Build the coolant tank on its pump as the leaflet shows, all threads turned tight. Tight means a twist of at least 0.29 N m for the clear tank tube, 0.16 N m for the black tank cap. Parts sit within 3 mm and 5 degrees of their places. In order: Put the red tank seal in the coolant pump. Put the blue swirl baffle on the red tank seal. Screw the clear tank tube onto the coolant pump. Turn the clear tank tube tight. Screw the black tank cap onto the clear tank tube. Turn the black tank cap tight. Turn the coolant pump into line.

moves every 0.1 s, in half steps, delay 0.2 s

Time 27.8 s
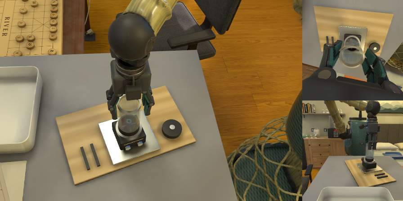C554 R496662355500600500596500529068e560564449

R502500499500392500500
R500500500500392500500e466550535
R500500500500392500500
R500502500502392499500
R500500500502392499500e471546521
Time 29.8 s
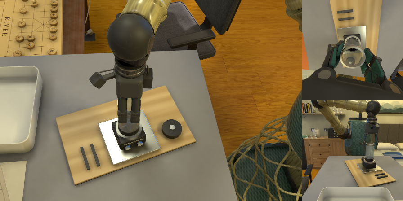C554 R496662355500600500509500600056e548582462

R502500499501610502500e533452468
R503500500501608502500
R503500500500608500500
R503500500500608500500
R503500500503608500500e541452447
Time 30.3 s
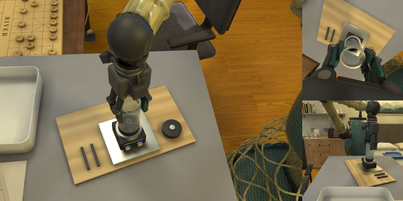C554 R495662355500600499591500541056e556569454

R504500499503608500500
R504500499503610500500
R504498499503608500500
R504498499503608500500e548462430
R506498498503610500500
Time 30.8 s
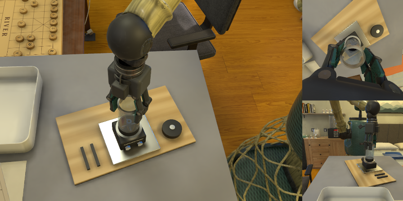C554 R495662355500600499582499443056e568557439

R506498498503610500500
R506498498503608500500
R506498498503608500500
R506498498502610499500e548484410
R506498498502608499500
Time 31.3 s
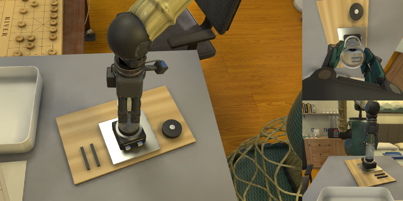C554 R495662355500600499503499400056e580548419

R506498498503608498500
R506498498503608498500e543504403
R508498497503602498512
R506498498503564498500
hold
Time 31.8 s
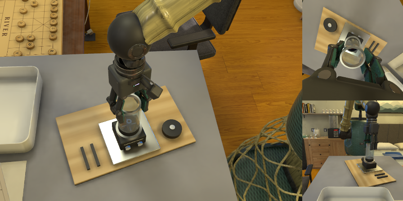C554 R495662355499600499410499456056e593546395

hold
hold
hold
hold
hold
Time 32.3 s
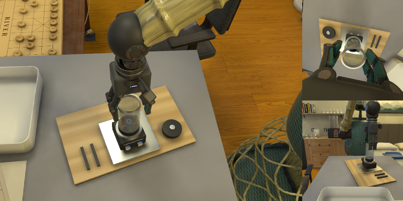C554 R495662355500600500404500473068e596547388

R500500500500454500500
R500500500498408501500e465490581
R497500502498392501500
R495500504500392500500
R496500498500392500500e452508593
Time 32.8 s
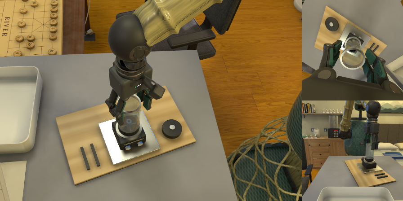C554 R496662355500600500419500442068e592546396

R499500498499392498500
R500500503499392498500
R500500500500392500500
R500500497500392500500e452528580
R502502499500392500500
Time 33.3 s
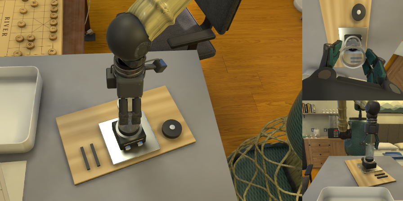C554 R495662355500600500509500400068e579548420

R500502503499392498500
R501500502499392498500
R500498497500392500500e454544566
R502500499500392500500
R500502500500392500500
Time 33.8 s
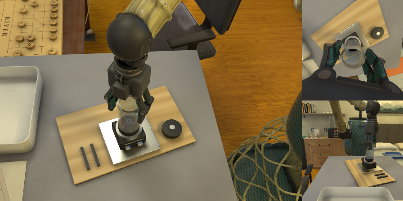C554 R495662355500600500590500457068e567557440

R500502500500392500500e460548550
R500500500500392500500
R500500500499394498500
R502500499502392499500e465552536
R502500499502392499500
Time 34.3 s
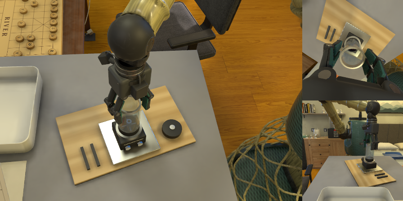C554 R495662355500600500576500565068e556570454

R500502500500392500500
R500500500500390500500e472546526
R502500499500392500500
R500502500502400499500
R500500500502438499500e484528512
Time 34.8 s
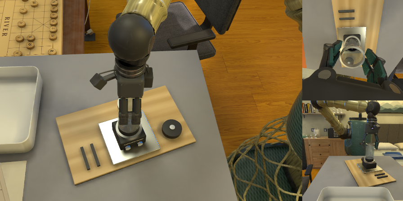C554 R495662355500600500493500600068e547583463

R502498499500478500500
R502500499
R502500499500500500482
hold
hold
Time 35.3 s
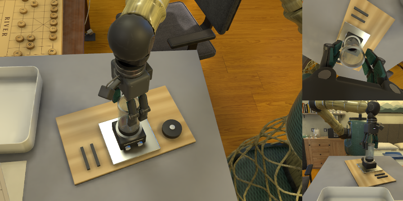C554 R496662355500600500447500585068e543589465

hold
R500500500500508500500
R500500500500546500492
R500500500500588500500
R500500500498606501500e524458482
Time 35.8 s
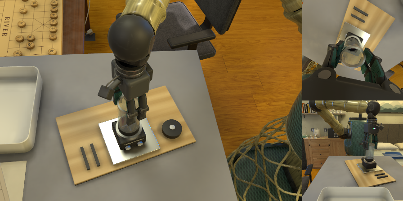C554 R496662355500600500453500588056e544589465

R500500500498610501500
R498500501500610500500
R498498501500610500500e530454470
R498498501501610502500
R498498501501610502500
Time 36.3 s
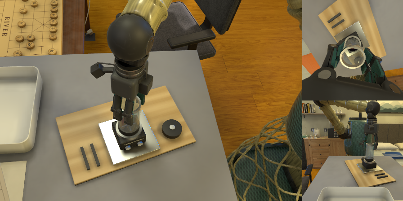C554 R496662355501600500549500587056e550577460

R500498500501610502500e536452458
R500498500501608502500
R500498500501608502500
R500498500503610500500
R500498500503610500500e544456438
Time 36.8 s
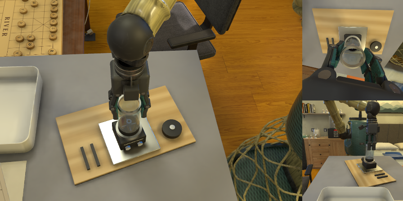C554 R495663355500600499600500502056e560565450

R500498500501608502500
R500498500501610502500
R500498500503610500500
R500498500503608500500
R500498500503608500500e547474418
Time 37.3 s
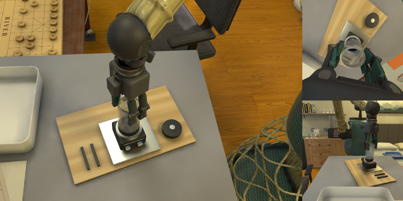C554 R495663355500600499560499420056e572553433

R500498500503608500500
R502498499503608500500
R502498499503608500500
R502498499504610499500
R502498499504610499500e541502405
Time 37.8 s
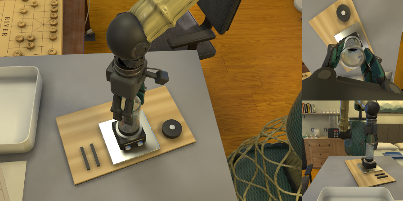C554 R495663355500600498462499408056e584547411

R502498499504600499512
R499498498503562498500
R499498498502520499500
hold
R502500503502492499500
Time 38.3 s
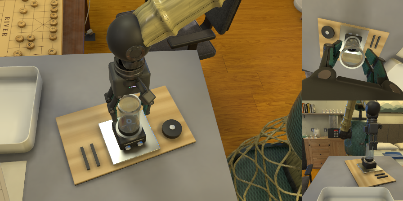C554 R494662355500600499404500473068e594547390

R503500500502454499500
R502500499500412500500
R500500503498392501500
R500500503500390500500
R500500497500392500500e453508592
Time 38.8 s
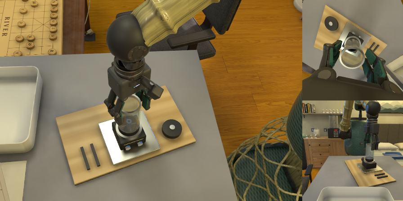C554 R495663355500600500425500434068e591546397

R500500497500392500500
R498500501499392498500
R500500500499392498500
R499500498500392500500e452530583
R502500499500392500500
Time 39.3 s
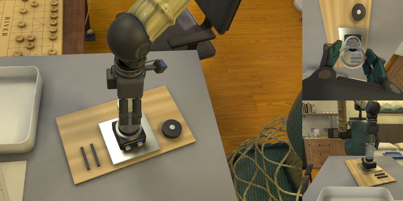C554 R495663355500600500509500400068e579549421

R501500502500392500500
R500500500500392500500
R502500499499392498500e453546565
R500500500499392498500
R500502500500392500500e456550555
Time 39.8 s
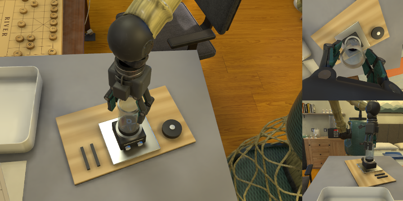C554 R495662355500600500594500467068e566558441

R502500499500392500500
R502500499500392500500
R500502500500392500500e463550537
R500502500500390500500
R500500500502392499500
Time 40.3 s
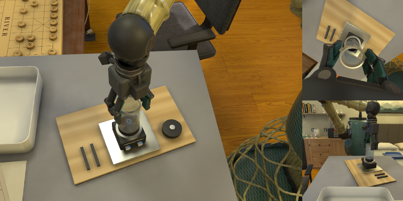C554 R495662355500600500577500564068e555571455

R502500499502392499500e469548525
R502500499500392500500
R500502500500392500500
R500500500500400500500e476542518
R502500499500436500500
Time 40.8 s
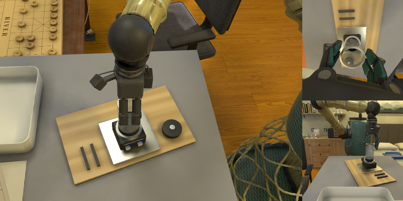C554 R495663355500600500484500599068e546584463

hold
hold
R502498499502500499482
hold
hold
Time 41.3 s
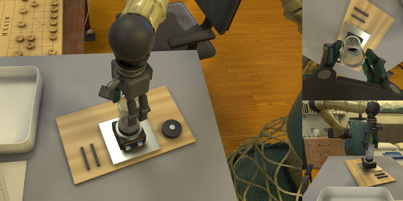C554 R496662355500600500447500585068e543589466

R500500500500502500500
hold
R500500500500500500493
hold
R500500500500500500504
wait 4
R500502500500546500500
R500502500498590501500e519468489
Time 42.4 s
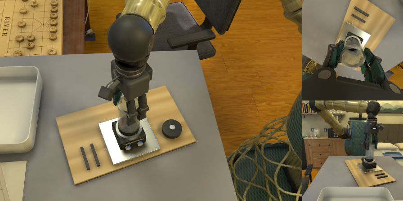C554 R496662355500600500447500585055e543589465

R500502500498606501500
R498502501500608500500
R498502501500610500500e527456475
R500502500501608502500
R498502501501606502500
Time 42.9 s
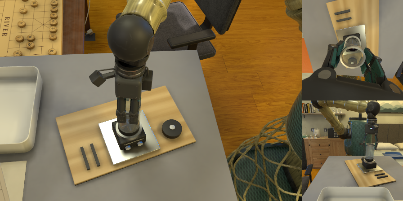C554 R496663355500600500519500598055e548581461

R498502501500606500500e531454465
R498502501500608500500
R498502501503608500500e537454455
R500502500503606500500
R500500500503606500500
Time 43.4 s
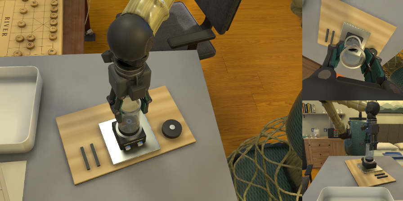C554 R495663355500600499594500535055e557568453

R500500500501608502500
R500500500501608502500
R500500500503608500500e544462435
R500500500503606500500
R500500500503606500500
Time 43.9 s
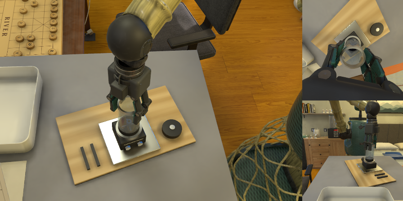C554 R495663355500600499584499446055e568556438

R500500500503606500500
R500500500503608500500
R500500500504608502500e548478410
R502500499504606502500
R500500500504604499500
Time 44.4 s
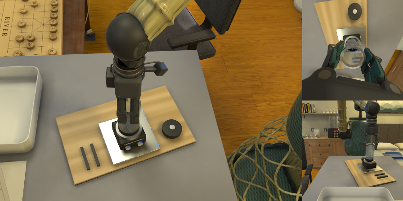C554 R495663355501600498488499401055e580548418

R500500500503592498500
R500500500503580500500
R500500500501576502500
R500500497500576500500e516506458
R499500498502576499500e506504481
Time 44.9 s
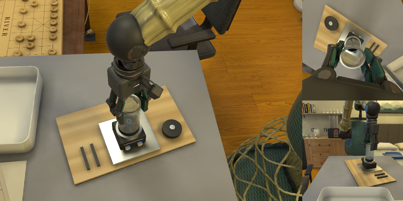C554 R495663356500600500415500448056e591546397

R497500500502570499500e501502494
R499500498501546502490e500500500
hold
hold
R498500501500502500504
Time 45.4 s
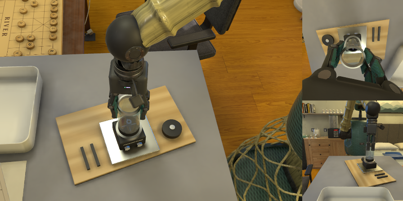C554 R495663355501600500400501506056e593547391

hold
hold
R498500501500500500523
hold
hold
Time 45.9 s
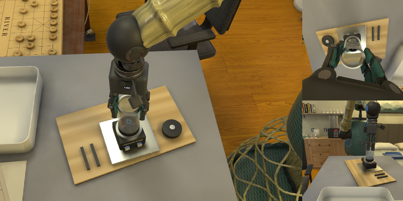C554 R495663355500600500400500507055e593547391

R502500499
hold
hold
R500500500500454500489
R502498499500408500500
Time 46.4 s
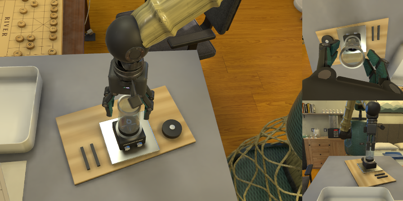C554 R494663355500600500400500507078e593547391

R500498503498392501500
R500498503497392500500e456504595
R502498499499390498500
R499500498500392500500e453516587
R500500500500392500500
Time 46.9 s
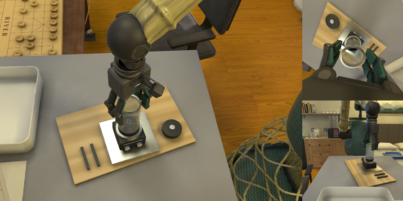C554 R495663355500600500423500437067e585546409

R500500500500392500500
R500500500500392500500e451532578
R500500500500392500500
R500500500499392498500
R502500499499392498500e454544566
